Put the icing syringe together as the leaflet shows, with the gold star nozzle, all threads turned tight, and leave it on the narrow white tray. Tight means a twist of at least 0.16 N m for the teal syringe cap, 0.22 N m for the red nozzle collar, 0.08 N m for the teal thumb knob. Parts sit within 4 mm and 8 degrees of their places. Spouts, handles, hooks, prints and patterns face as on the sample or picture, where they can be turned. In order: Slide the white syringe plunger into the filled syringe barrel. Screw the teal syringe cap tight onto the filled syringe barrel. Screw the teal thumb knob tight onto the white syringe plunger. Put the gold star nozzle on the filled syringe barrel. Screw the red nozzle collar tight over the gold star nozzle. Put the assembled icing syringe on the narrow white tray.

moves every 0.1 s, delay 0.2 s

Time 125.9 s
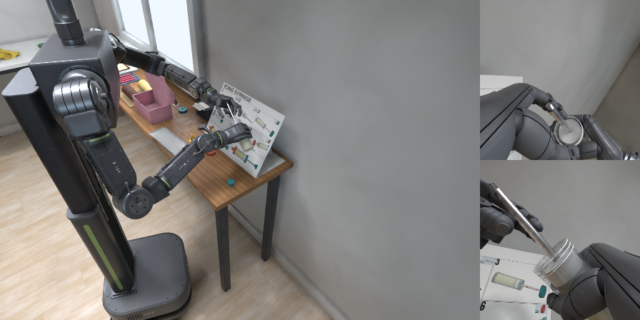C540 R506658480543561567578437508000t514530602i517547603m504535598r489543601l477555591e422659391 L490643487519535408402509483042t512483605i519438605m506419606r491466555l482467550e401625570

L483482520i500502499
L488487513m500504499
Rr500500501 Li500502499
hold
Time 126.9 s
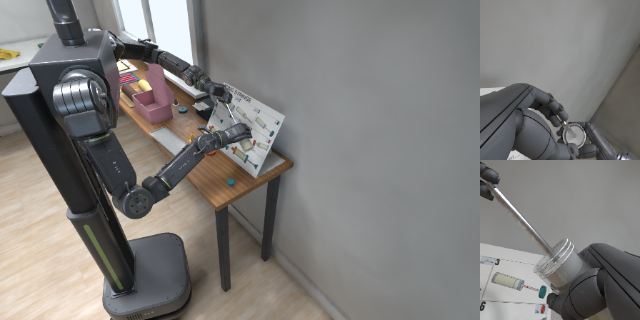C540 R506658480543561567577437508000t514530602i517547603m504535598r489542601l477555591e422659391 L483634497519535408402509483029t512481605i520440605m505439605r491466555l482467550e393613578

L489505520511503491500t500515500i500486500m500486500
L484508529515504488500m500491500
L479512540521505483500
L475514548525507480500
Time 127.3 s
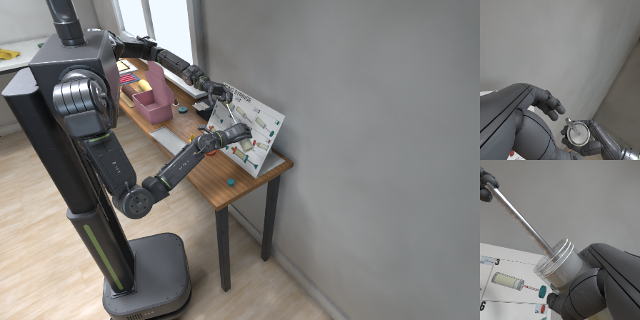C540 R506658480543561567577437508000t514530602i517547603m504535598r489542601l477555591e422659391 L482635500519539410402514486056t512495605i520426605m505426605r491466555l482467550e392610580

R498499499498498502500 L471517555530508476500
R497499499497496504500 L470518558532510475500
R496500499495492508500 L471518558534511475500
R496501499493490510500 L473517555535513476500
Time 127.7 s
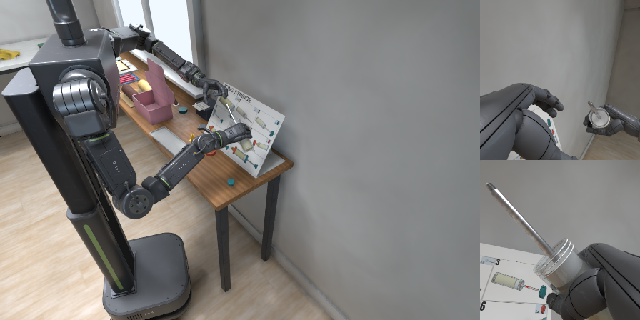C540 R506658480542561567578437508000t514530602i517547603m504535598r489542601l477555591e422659391 L475640515524556421407536498065t512500605i520422605m505422605r491466555l482467550e384598584

R496501498492488512500 L475516552535515477500
R496501498492488512500 L478515550536516478500
R496500497493490511500 L479515549536517479500
R496500498494492508500 L481514547536518480500
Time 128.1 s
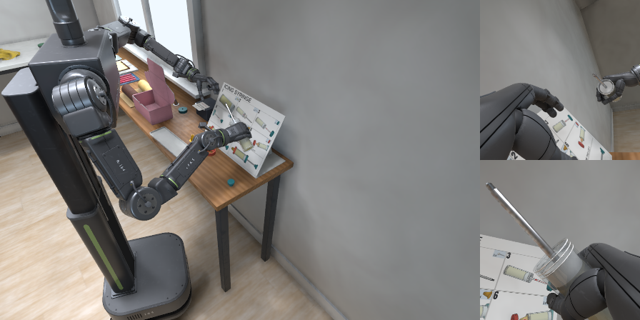C540 R504659481530569566582446519000t514530602i517547603m504535598r489542601l477555591e432653384 L467646534533574442422556527065t512500605i520422605m505422605r491466555l482467550e373592586

L482514546536520481500
R498499498t499521492r501498499l500499500 L483514544536521483500
L484514543536522484500
L485514542535523486500
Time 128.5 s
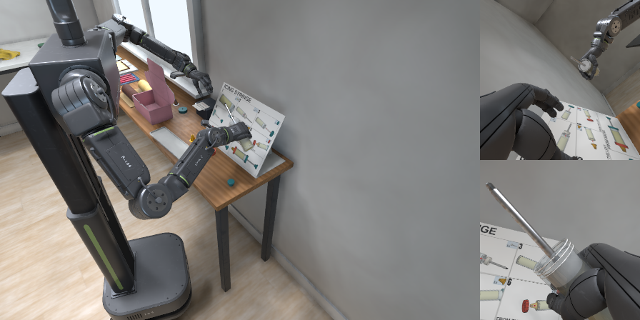C540 R503659480517576563584456531000t514530602i517547603m504535598r489542601l477555591e441646379 L461651551543584466444554563065t512500605i520422605m505422605r491466555l482467550e367591585

Rr500496498 L486514541535524487500
L486514542535525489500
L486515542535526490500
Rr500501501 L486515542535527492500
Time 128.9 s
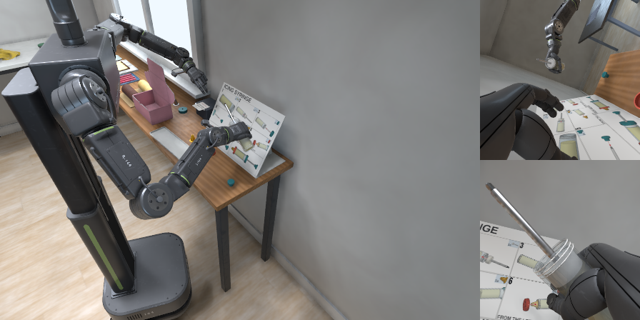C540 R503659480516576563584456532000t513530602i517547603m504535598r490541600l477555591e442645378 L457656566552584488472531591065t512500605i520422605m505422605r491466555l482467550e365590585

L485515543534528494500
L485516544533528497500
L484516545533529499500
Rr501498499 L482517545532530501500
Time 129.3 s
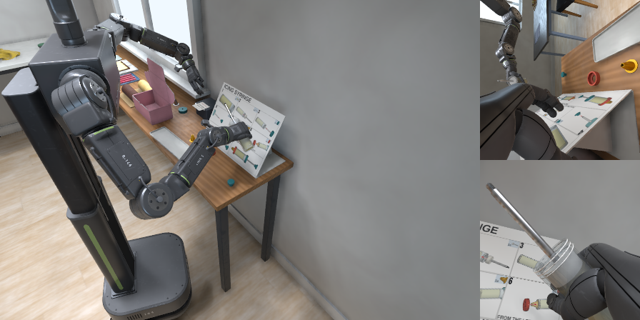C540 R503659480516576563584456532000t513530602i517547603m504535598r489541601l476555591e442645378 L452661580560580503502495600065t512500605i520422605m505422605r491466555l482467550e365590585

L480517545531532504500
L478518546530533507500
Rr500496498 L476519545528533510500
L474521543526533513500
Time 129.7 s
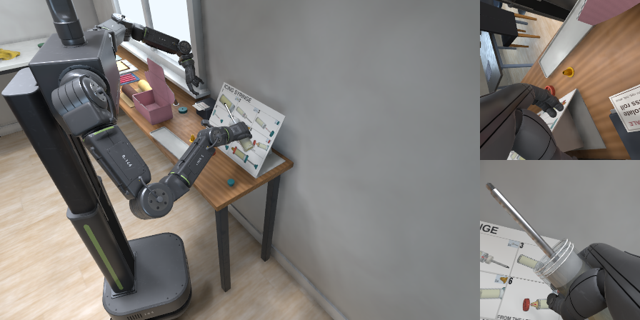C540 R503659480516576563584456532000t513530602i517547603m504535598r490542601l476555591e442645378 L447667596563577510534461586065t512500605i520422605m505422605r491466555l482467550e368590585

L472522538523531516500
Rr500501501 L472522532520529517500e519501500
L475521525516524516500e517502499
L479518519513519514500
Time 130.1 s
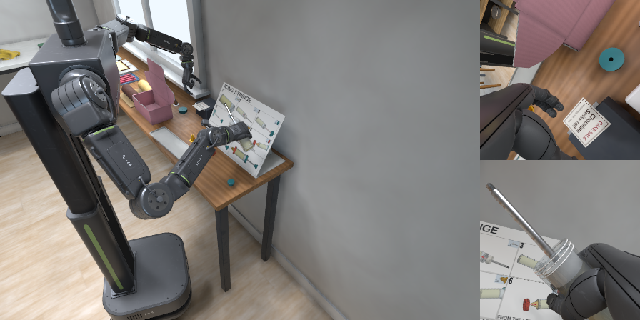C540 R503659480516576563584456532000t513530602i517547603m504535598r489540600l476555591e442645378 L439674610557582511566447553065t512500605i520422605m505422605r491466555l482467550e372591586

Rr500499499 L484514512510514511500
L489509507507509508500
Rt500521491r501498499 L493505503504505505500
hold
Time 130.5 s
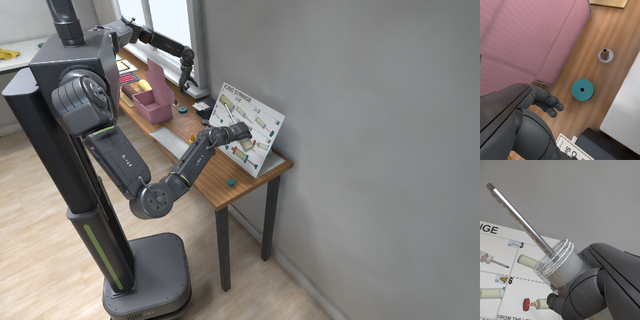C540 R503659480516576563584456532000t513530602i517547603m504535598r489542601l476555591e442645378 L432680618547588511583452529065t512500605i520422605m505422605r491466555l482467550e377592585

hold
Rr500497499
hold
hold
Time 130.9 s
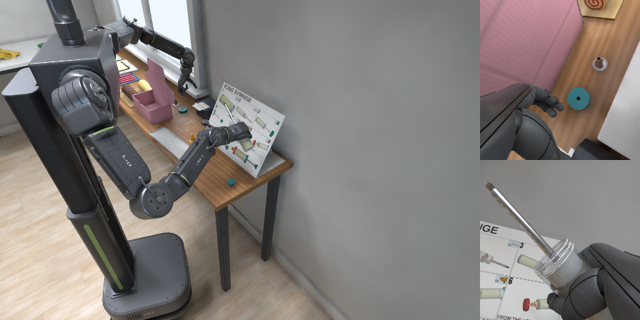C540 R503659480516576563584456532000t513530601i517547603m504535598r490540600l477555591e442645378 L430682619542590513587456521065t512500605i520422605m505422605r491466555l482467550e378593585

Rr501500500
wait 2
Rt500521492r500497499
hold
R499498498
hold
Rr500499500
R499499498
L498501499501501501500
Rr500501500 L496503500502503503500
L492508501504506506500
Rr500499499 L488513503506508509500
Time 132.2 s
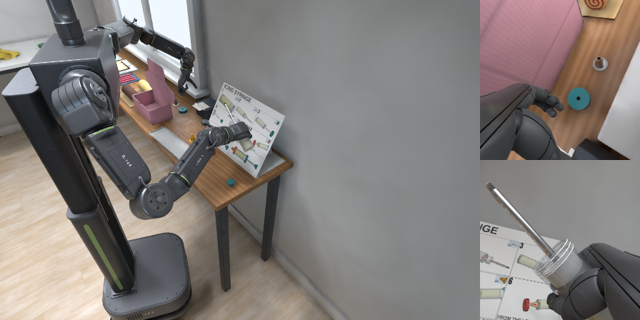C540 R503659480516576563584456532000t513530602i517547603m504535598r490541600l477555591e442645378 L430682619542590513587456521065t512500605i520422605m505422605r491466555l482467550e378593585

Rr500497499 L486518504508510512500
L485520504509510513500
L484522503509510514500
Rr500500501 L484523502509510514500
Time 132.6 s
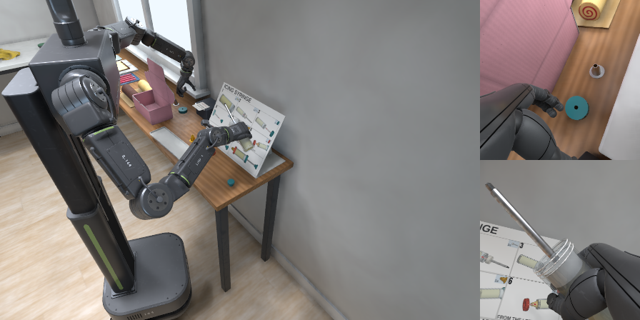C540 R503659480516576563584456532000t513530602i517547603m504535598r489541600l476555591e442645378 L427686620536592515592463512065t512500605i520422605m505422605r491466555l482467550e381594585

L485524501510510515500
L485525501510509515500
Rr500501500 L486526500510509515500
L487526499510508514500
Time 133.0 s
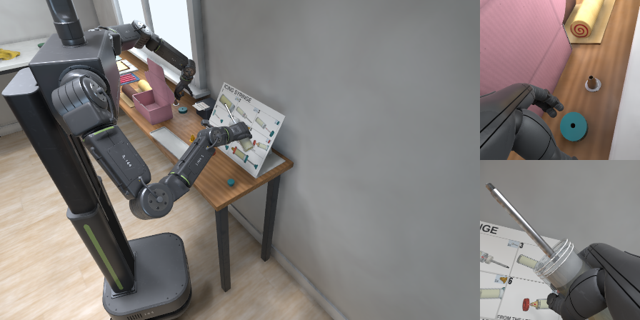C540 R503659480516576563584456532000t513530602i517547603m504535598r489541601l476555591e442645378 L422693622524595520597475500065t512500605i520422605m505422605r491466555l482467550e386598584

Rr500499499 L488523498509507512500
Rr501496498 L491518498508505509500
L493511498505503506500
hold
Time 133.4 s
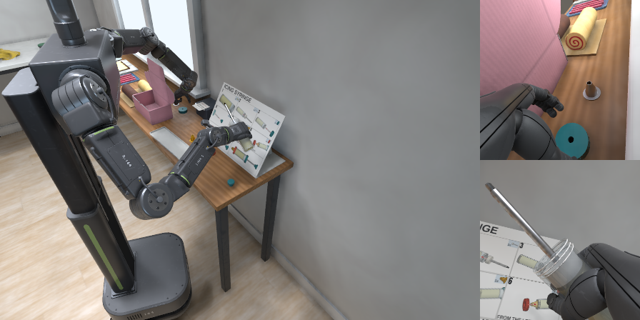C540 R503659480516576563584456532000t513530602i517547603m504535598r489543601l476555591e442645378 L417703623510595529599494487065t512500605i520422605m505422605r491466555l482467550e394604581

hold
hold
hold
L500505499
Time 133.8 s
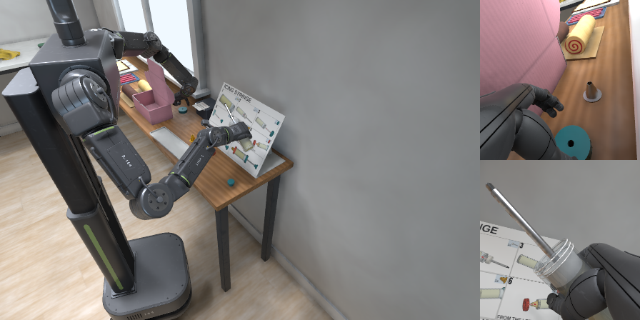C540 R503659480516576563584456532000t513530602i517547603m504535598r490541600l476555591e442645378 L415706623506594533599499485065t512500605i520422605m505422605r491466555l482467550e396607579

L500511498
L500517498
L499519498
L499517498
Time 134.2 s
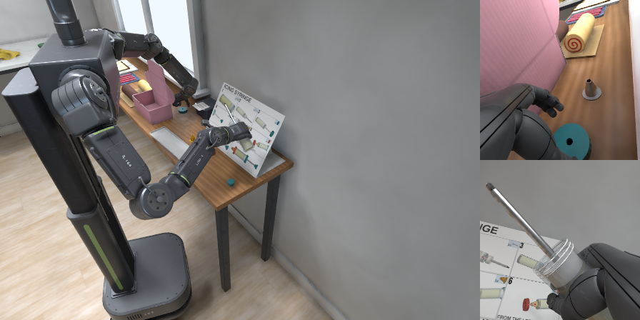C540 R503659480516576563584456532000t513530602i517547603m504535598r490541600l476555591e442645378 L415708622506594533599500485065t512500605i520422605m505422605r491466555l482467550e397608579

L498514499
L499508499
hold
hold
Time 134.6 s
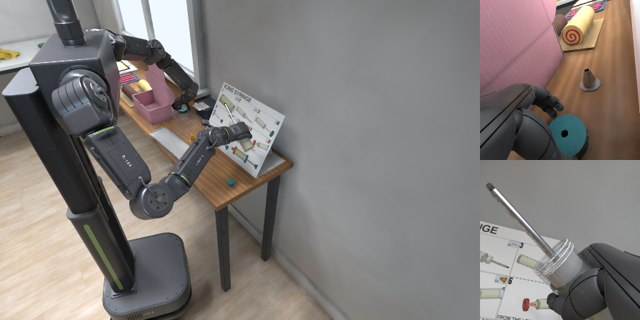C540 R503659480516576563584456532000t513530602i517547603m504535598r490541600l476555591e442645378 L415714622505594533599500485065t512500605i520422605m505422605r491466555l482467550e400614576

Lt500498500i500504500m500503500
Lt500496500i500507500m500505500
Lm500505500
Lt500496500i500506500m500505500
Lt500496500i500506500m500505500
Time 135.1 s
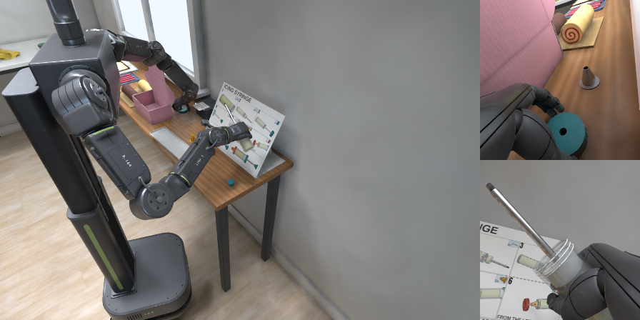C540 R503659480516576563584456532000t513530602i517547603m504535598r490541600l476555591e442645378 L415714622506594533599499485061t512498605i520425605m505424605r491466555l482467550e400615575

Lt500496500i500506500m500505500
Lt500496500i500505500m500505500
Lt500501500i500500501m500505500
Lt500496500i499502500m500502500
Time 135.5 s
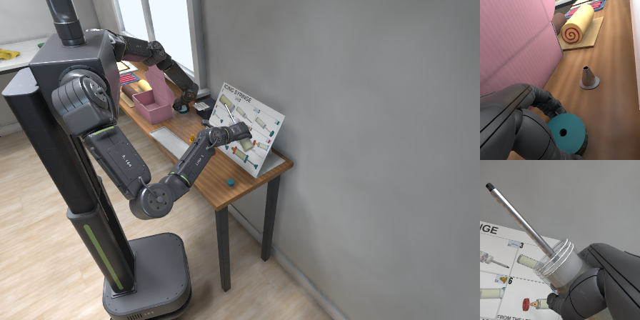C540 R503659480516576563584456532000t513530602i517547603m504535598r490541600l476555591e442645378 L415714622506594533599499485050t512494605i520432605m505431605r491466555l482467550e400615575

Lt501485499i499507499m500505499r500500498l501499499
Lt502473496i499512498m500510497l501500498
Lt502471495i499513498m500512497r500500498l501500498
Lt502471494i499515497m499514496r500500498l501500498
Rm500498498r500499500l501498499 Lm499515496r500500498l501500498
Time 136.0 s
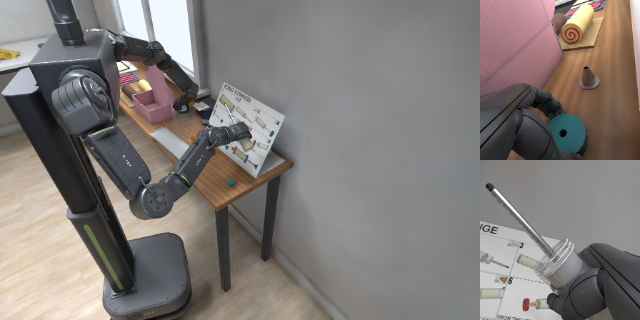C540 R503659480516576563584456532000t513530602i517547603m504535598r490541600l476555591e442645378 L415714622506594533599500485047t512493605i520434605m505433605r491466554l482467549e400615575

Lr500500498l500500498
Lr500500498l500500498
hold
Lr500500498l500500498
hold
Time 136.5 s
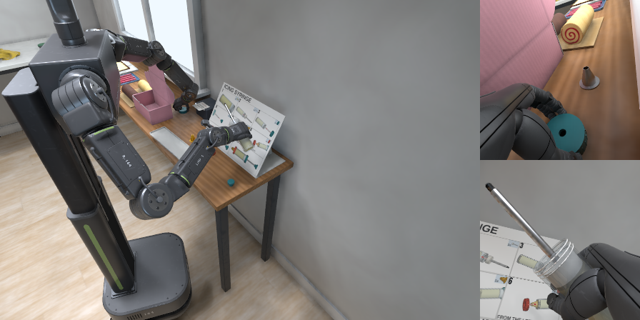C540 R503659480516576563584456532000t513530602i517547603m504535598r489541601l477554591e442645378 L415714622506594533599500485045t512492604i520434605m505433605r492466551l482467546e400615575

L499495499
L499488499r500499498l500499499
L500479499
L501470499498499498500
L504465499496497494500
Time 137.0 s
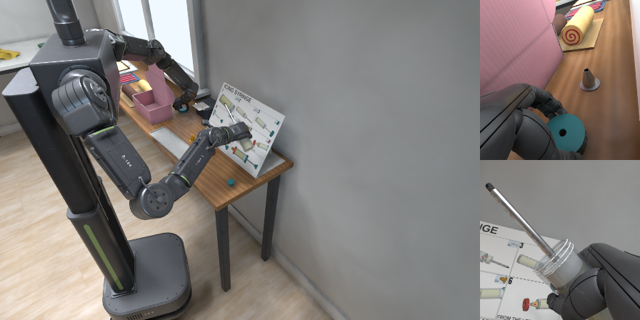C540 R503659480516576563584456532000t513530602i517547603m504535598r489541601l477554591e442645378 L415713623506594533599500485045t512492604i520434605m505433605r492465548l482467544e400614576

L508463499492494489500
Rm500499500r500499500 L512463499490492485500
L514463499488490483500
L517463497488489481500
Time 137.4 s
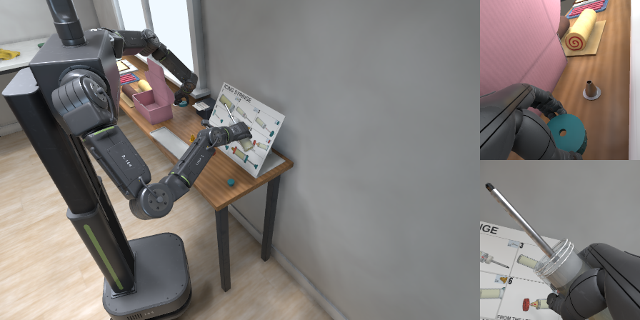C540 R503659480516576563584456532000t513530602i517547603m504535598r489541601l477554591e442645378 L417702622511595529599492489045t512492604i520434605m505433605r492465548l482466543e394605581

L519463495487487480500
L521464492487485479500
Rr500500499l500500501 L523464490487483479500
L525466485486480478500
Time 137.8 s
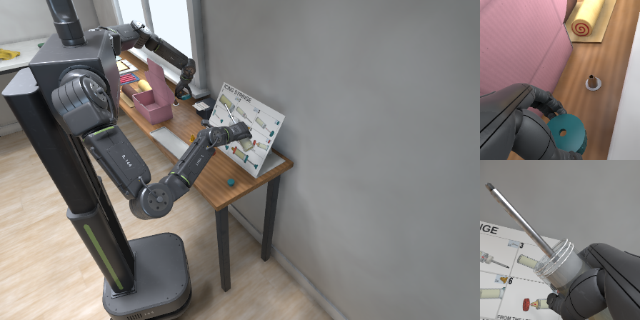C540 R503659480516576563584456532000t513530602i517547603m504535598r489541601l477554591e442645378 L424691621528594518596471504045t512491604i521434605m505433605r492465548l482466543e385597584

Rr501499499 L528466480485477478500
L529468474483474478500
L530469468481471479500
Rr500498499 L529472462479469481500
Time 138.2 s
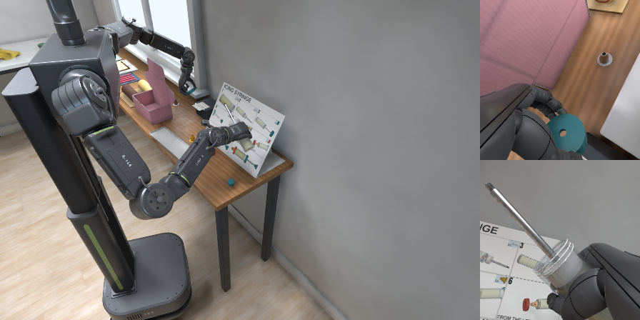C540 R503659480516576563584456532000t513530602i517547603m504535598r490542600l476555592e442645378 L432680617546588513582452530045t512491604i521434605m505433605r492465548l482466543e377593585

L528475457476467483500
L526477454474467487500
L523479452472467490500
L520480451471468493500
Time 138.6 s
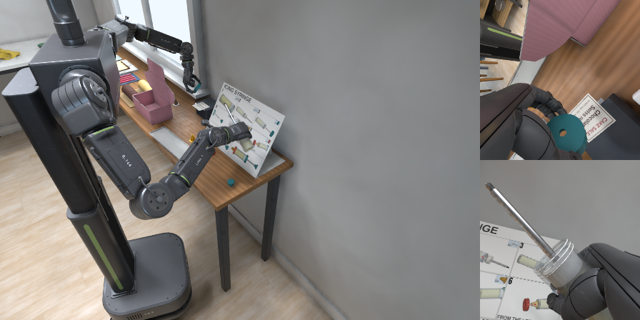C540 R503659480516576563584456532000t513530602i517547603m504535598r490541600l477555592e442645378 L443671605560579512555449566045t512491604i521434605m505433605r492465548l482466543e371591586

Rm500498499r500500501 L517481451469468496500
L515476449469469499500
L513468446470471503500
Rm500499499r500498499 L511457443473474507500
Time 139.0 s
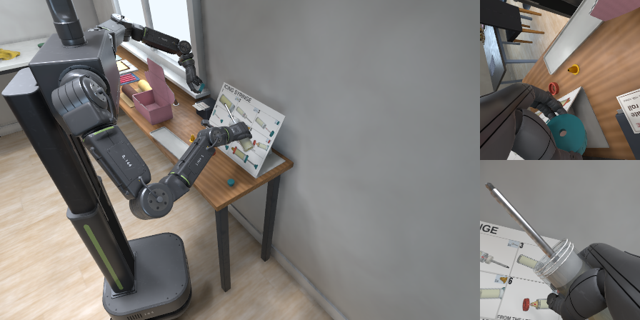C540 R503659480516576563584456532000t513530602i517547603m504535598r490541600l477555592e442645378 L449665592562578510526467591045t512491604i521434605m505433605r492465548l482466543e367591585

L508447440476477510500
L507443438477479512500
L506442436477479513500
L507444435474479514500
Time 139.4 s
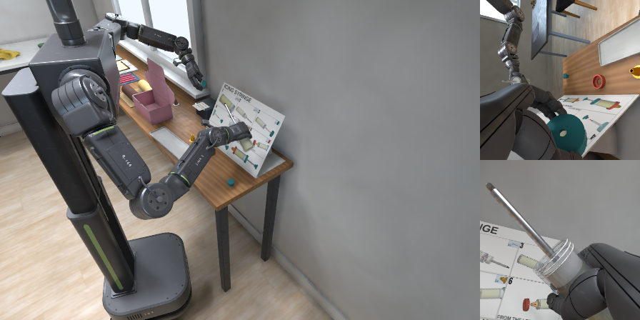C540 R503659480516576563584456532000t513530602i517547603m504535598r489541600l476555592e442645378 L453651572554584503494500600045t512491604i521434605m505433605r492465548l482466543e362589585

L508448433471479515500
L511455433468479515500
L513463435466479515500
L515472439465479515500
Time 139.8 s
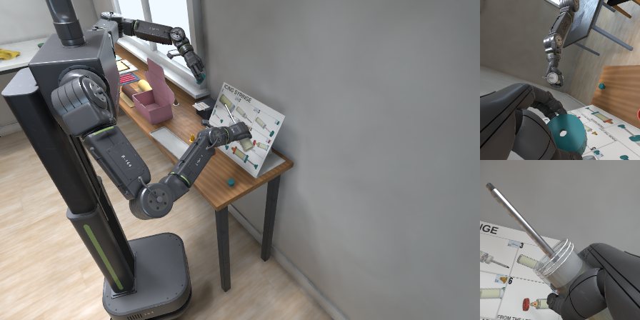C540 R503659480516576563584456532000t513530602i517547603m504535598r489541600l476555592e442645378 L455635555543590493472521594045t512491604i521434605m505433605r492465548l482466543e360587585

L517481444463479515500
L519490449463480515500e524502503
L521497454462480515500e527505503
L523503460462481515500
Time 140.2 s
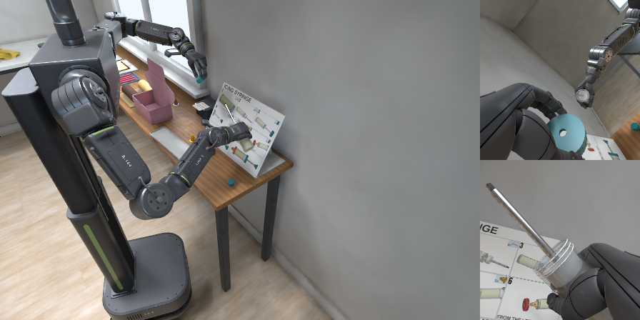C540 R503659480516576563584456532000t513530602i517547603m504535598r489541600l476555592e442645378 L460624532532588464444548568045t512491604i521434605m505433605r492465548l482466543e364588585

Rr501500500l501498499 L524510465462481515500
L525516470462482514500
L526521474461482514500
Rr500498499 L526524479462483513500
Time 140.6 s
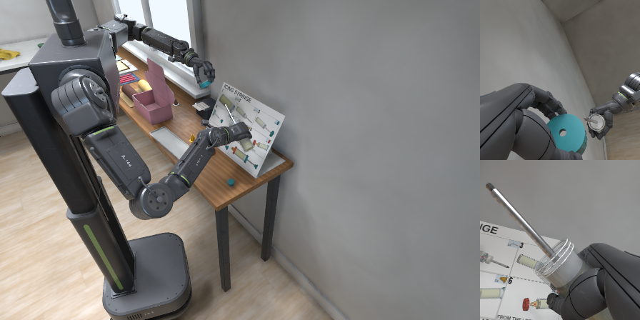C540 R503659480516576563584456532000t513530602i517547603m504535598r490541600l477554591e442645378 L468624519529571436425558531045t512491604i521434605m505433605r492465548l482466543e372590586

L525525484463484513500
L522525489467485511500
L518523491471487509500
L515520491478489507500
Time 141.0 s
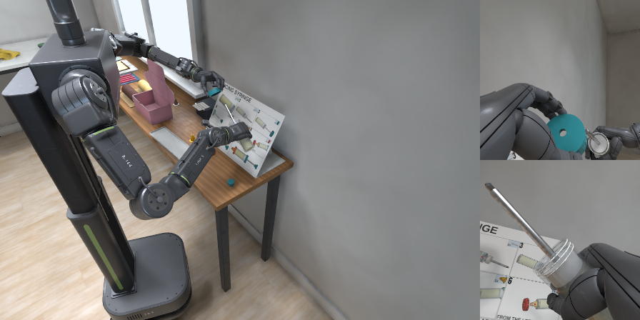C540 R503659480516576563584456532000t513530602i517547603m504535598r490541600l477554591e442645378 L477630512533546417415552494045t512491604i521434605m505433605r492465548l482466543e378608582

Rr500499500 L513518488486493504500
L510514488493496503500
L506509491497498501500t501472495i497515498m501515496r500499499l500499499
hold
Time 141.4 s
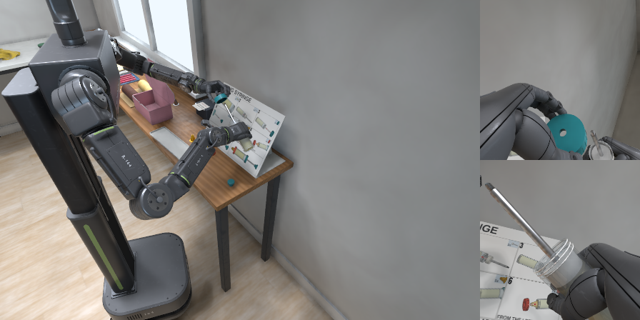C540 R503659480516576563584456532000t513530602i517547603m504535598r490541600l477554591e442645378 L482636509539528413413541474045t512491604i521434605m505433605r492465548l482466543e378626574

hold
Rl499500500
hold
L499498498
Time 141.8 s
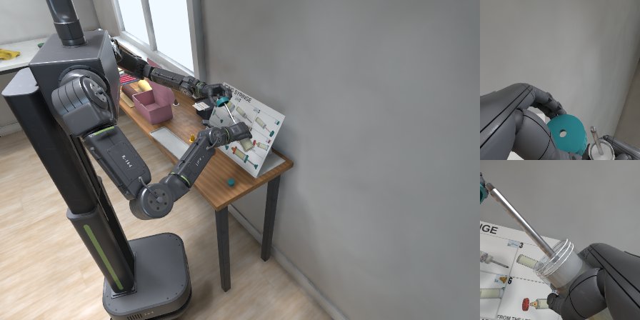C540 R503659480516576563584456532000t513530602i517547603m504535598r489541600l477554591e442645378 L484638507540527413413540472046t511492604i519435606m506433605r492464547l482465542e379631571

L500494494499500499500
L500489489497501498500
L501485482495501497500
L502483478494501496500
L504489477495500496500t504471494i499514497
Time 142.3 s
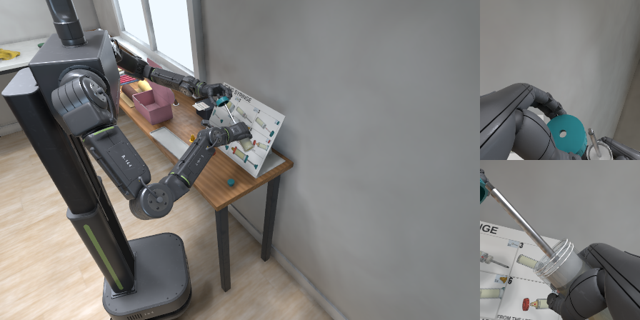C540 R503659480516576563584456532000t513530602i517547603m504535598r489541600l476554591e442645378 L484637506540526412413541472046t511492604i519435606m506433605r492464547l482465542e380631571

L506496479496500497500
L506503483
L505505487
L503505491
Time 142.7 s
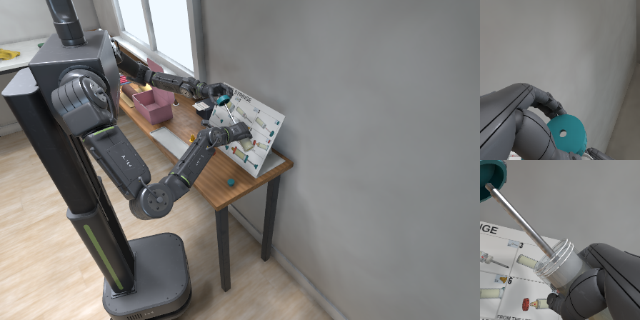C540 R503659480516576563584456532000t513530602i517547603m504535598r489541600l476554591e442645378 L485632500541520411414542470045t511492604i520435606m506433605r492464547l482465542e382637566

L502504493
Rm500498499l501499500
hold
hold
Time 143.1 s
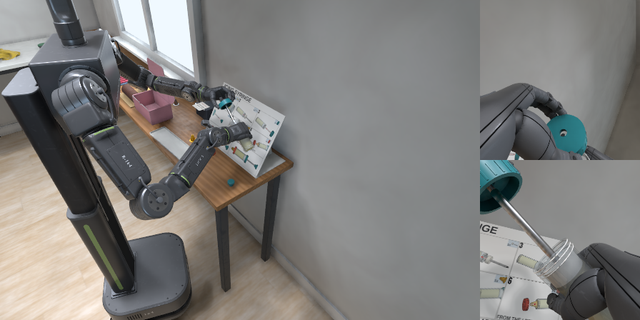C540 R503659480516576563584456532000t513530602i517547603m504535598r489541600l476554591e442645378 L487634496541518410415542470045t512492604i520435606m506433605r492464547l482465542e384640563

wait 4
L499500500
hold
hold
L499499500
hold
hold
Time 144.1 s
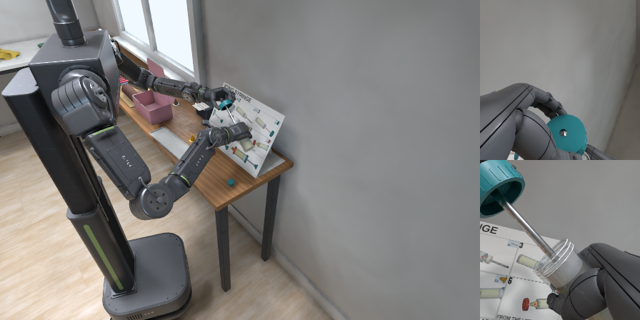C540 R503659480516576563584456532000t513530602i517547603m504535598r489541600l477554591e442645378 L487635495541518410415542470045t512492604i520435606m506433605r492464547l482465542e385640562

L499500498
L500501497
L500502496
L501502496
L501502496t504471494
L501502496
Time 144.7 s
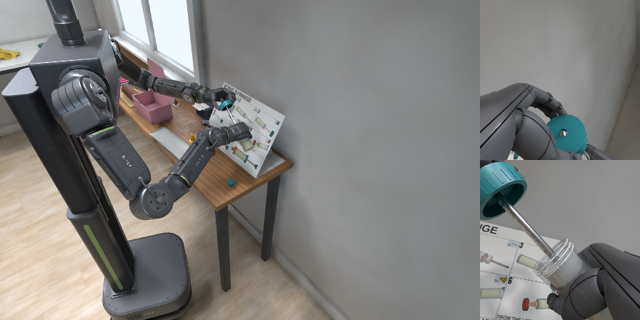C540 R503659480516576563584456532000t513530602i517547603m504535598r489541600l477554591e442645378 L488635495541518410415543470045t512492604i520435606m506433605r492464547l482465542e385641562

hold
hold
Lt500472495i498515497
hold
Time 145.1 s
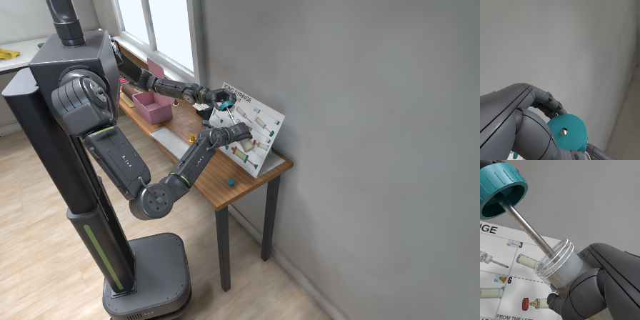C540 R503660480516576563584456532000t513530602i517547603m504535598r489541600l477554591e442645378 L488636494541518410415543470045t515492604i520435606m506433605r492464547l482465542e385641561

hold
L498499499t499472494m499514496
L498499500
L498500502
L498501502
L498500500t499472494i499514497
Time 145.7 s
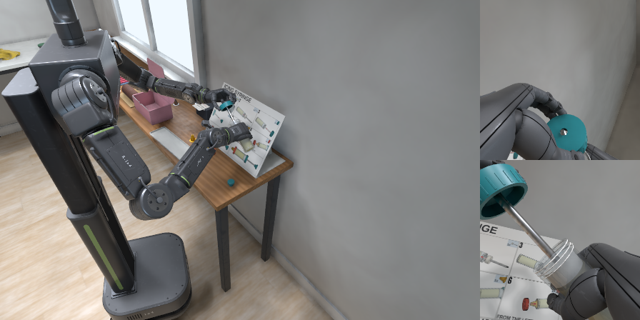C540 R503660480515576564584456532000t513530602i517547603m504535598r489541600l477554591e442645378 L488636494541518410415543470045t514492604i520435605m505433605r492464547l482465542e385641561

L498499498
L498497496
L497496495
L498497498
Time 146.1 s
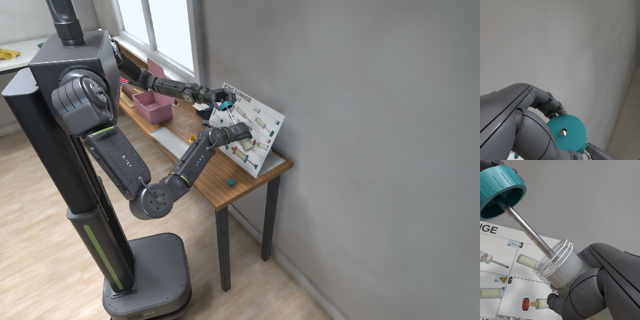C540 R503659480516576563584456532000t513530602i517547603m504535598r489541600l477554591e442645378 L488636495541518410415542470045t513492604i520436605m505433605r492464547l482465542e385641562

L500499500
L502501503
L502501503
L500500502
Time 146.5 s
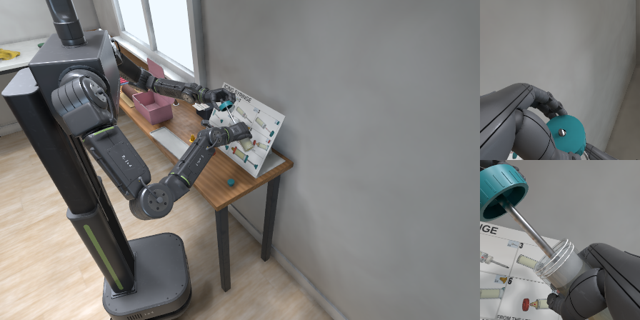C540 R503659480516576563584456532000t513530602i517547603m504535598r489541600l477554591e442645378 L488635494541518410415542470045t511492604i520436605m505433605r492464547l482465542e385641561

L497500499
L495499497
L494499496t503472495i498513498m500515496
L497498497
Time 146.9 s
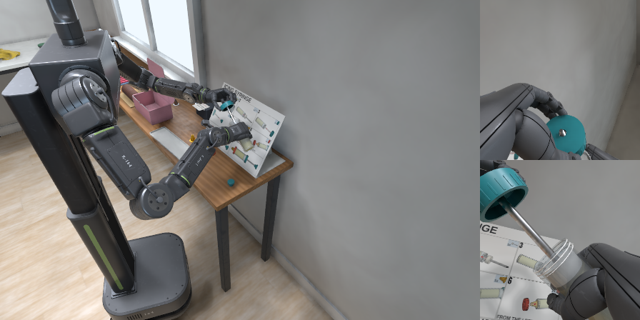C540 R503659480516576563584456532000t513530602i517547603m504535598r489541600l477554591e442645378 L488636495541518410415542470045t511492604i520436605m505433605r492464547l482465542e385641562

L500498499
L503498501
L504498502
L501499500t504471494i498513497
